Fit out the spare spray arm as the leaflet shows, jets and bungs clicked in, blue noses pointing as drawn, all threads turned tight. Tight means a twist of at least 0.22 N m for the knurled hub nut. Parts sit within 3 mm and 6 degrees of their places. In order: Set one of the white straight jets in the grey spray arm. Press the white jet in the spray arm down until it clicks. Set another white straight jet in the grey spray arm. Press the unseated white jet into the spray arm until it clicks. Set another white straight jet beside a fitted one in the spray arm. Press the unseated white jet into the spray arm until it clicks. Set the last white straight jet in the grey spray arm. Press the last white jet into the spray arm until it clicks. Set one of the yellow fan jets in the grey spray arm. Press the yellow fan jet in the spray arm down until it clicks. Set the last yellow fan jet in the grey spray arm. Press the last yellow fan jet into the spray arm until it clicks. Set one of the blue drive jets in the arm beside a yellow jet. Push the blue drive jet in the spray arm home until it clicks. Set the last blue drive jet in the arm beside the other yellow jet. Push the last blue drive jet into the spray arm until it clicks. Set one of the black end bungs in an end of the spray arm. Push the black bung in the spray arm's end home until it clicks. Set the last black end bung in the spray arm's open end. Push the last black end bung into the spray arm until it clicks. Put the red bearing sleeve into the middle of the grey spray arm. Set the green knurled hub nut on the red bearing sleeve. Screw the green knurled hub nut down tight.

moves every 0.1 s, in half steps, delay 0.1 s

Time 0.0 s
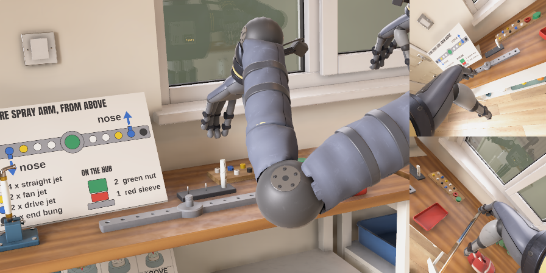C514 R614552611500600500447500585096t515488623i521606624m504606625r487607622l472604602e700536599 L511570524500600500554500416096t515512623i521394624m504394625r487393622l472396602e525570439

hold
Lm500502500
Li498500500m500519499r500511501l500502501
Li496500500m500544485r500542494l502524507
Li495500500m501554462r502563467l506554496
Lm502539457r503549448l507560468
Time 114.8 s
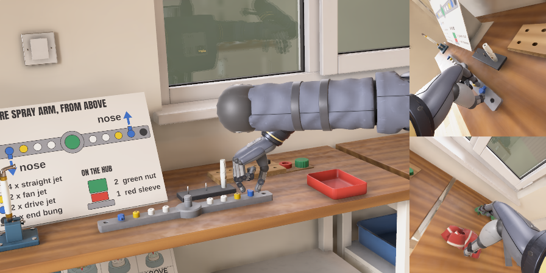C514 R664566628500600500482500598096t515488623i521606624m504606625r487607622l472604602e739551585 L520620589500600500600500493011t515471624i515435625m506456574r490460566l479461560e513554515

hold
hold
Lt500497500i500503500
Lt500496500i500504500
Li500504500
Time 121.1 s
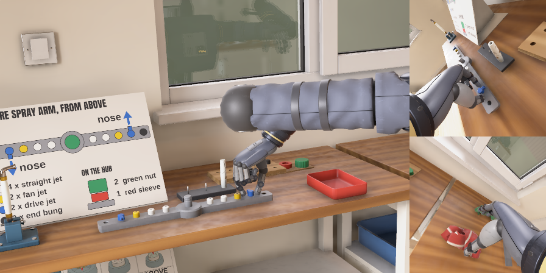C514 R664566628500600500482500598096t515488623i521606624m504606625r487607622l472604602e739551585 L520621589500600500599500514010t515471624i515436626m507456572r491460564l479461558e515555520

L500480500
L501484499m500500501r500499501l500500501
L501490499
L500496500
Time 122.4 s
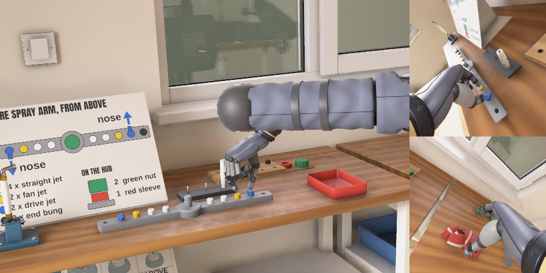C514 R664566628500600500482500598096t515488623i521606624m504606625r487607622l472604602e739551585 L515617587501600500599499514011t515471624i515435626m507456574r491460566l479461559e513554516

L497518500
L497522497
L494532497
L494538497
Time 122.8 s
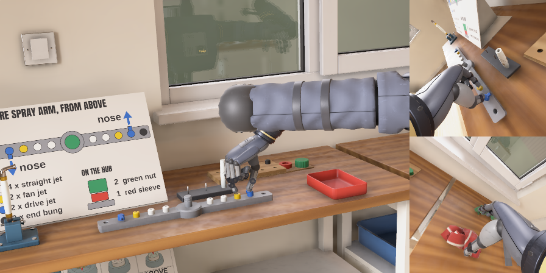C514 R664566628500600500482500598096t515488623i521606624m504606625r487607622l472604602e739551585 L515619587501600502599499514010t515471624i515435625m507456574r491460566l479461559e513554516

L493542496t501500500i500499500
L493544496
Lt501500501
Li499498501
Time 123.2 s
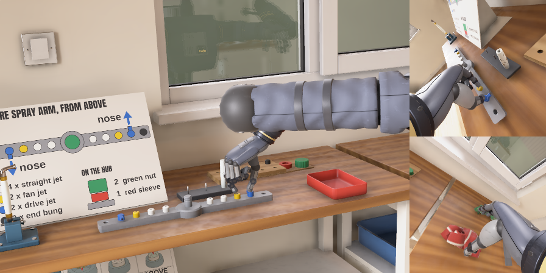C514 R665566627500600500482500598096t515488623i521606624m504606625r487607622l472604602e739551585 L515619587501600503599499514011t514473624i515436625m507456574r491460566l479461559e513555516

hold
L494540497
L494522497t502499501i500497501
L494500497e500488503
L494478497e500486500
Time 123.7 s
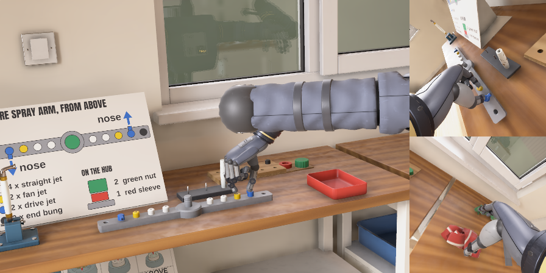C514 R664566628500600500482500598096t515488623i521606624m504606625r487607622l472604602e739551585 L514619587501600501599498514012t515473625i515435626m507456574r491460566l479461559e513555516

L497462497e500490500
L503470497t500500499i500501499e499488499
Lt499500499e500494500
hold
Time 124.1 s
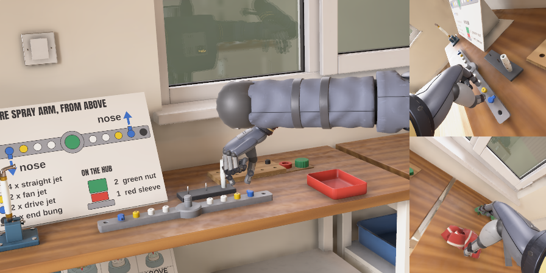C514 R664566628500600500482500598096t515488623i521606624m504606625r487607622l472604602e739551585 L514613587501600500599499514011t516471625i515434625m507456574r491460566l479461559e513552515

L499502501
hold
hold
L501498499
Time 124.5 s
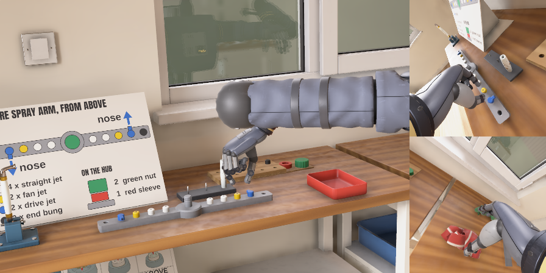C514 R664566628500600500482500598096t515488623i521606624m504606625r487607622l472604602e739551585 L514613587501600500599499514011t515471624i515435625m507456574r491460566l479461559e513552515

hold
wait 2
Lt500505501i500494502m499500504
Lt499517503i500481503m499498521
Lt500530501i502470501m498478542
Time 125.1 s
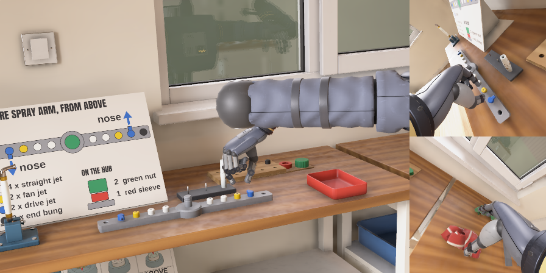C514 R664566628500600500482500598096t515488623i521606624m504606625r487607622l472604602e739551585 L514613587500600500599499514013t515472624i515433626m506456575r491460566l479461559e513552515

Lt500533498i506469498m497446544
Lt501524496i506479496m500443526
Li506490497m502464506
Lm503484500
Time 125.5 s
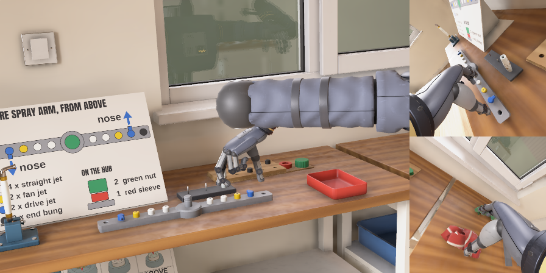C514 R664566628500600500482500598096t515488623i521606624m504606625r487607622l472604602e739551585 L514613587500600500599499514089t515508624i520398625m504410626r491460566l479461559e513552515

hold
Li501497499
Lm500499500
hold
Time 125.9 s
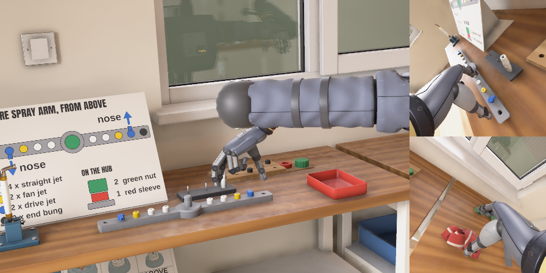C514 R664566628500600500482500598096t515488623i521606624m504606625r487607622l472604602e739551585 L514613587500600500599499514096t515512623i523398625m507394626r491460566l479461559e513552515

hold
L500484500500502500500t499491501i500504500m500504499
L503468503500508500500t499483502i500512501m500512500
L508470517500520500500t500484501i500510500m500512500
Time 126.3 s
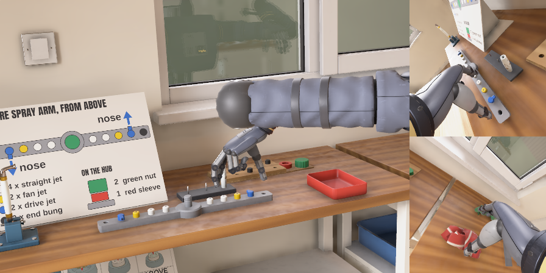C514 R664566628500600500482500598096t515488623i521606624m504606625r487607622l472604602e739551585 L514612587500600500599499513096t515510623i524398625m506395625r491460566l479461559e513552515

L513478531500530500500t500488500i500506499m500512500
L519484546500534500500t500489500i500507499m500512500
L523488556500536500500t500486500i500510500m500512500
L525490564500538500500t500487500i500510500m500512500
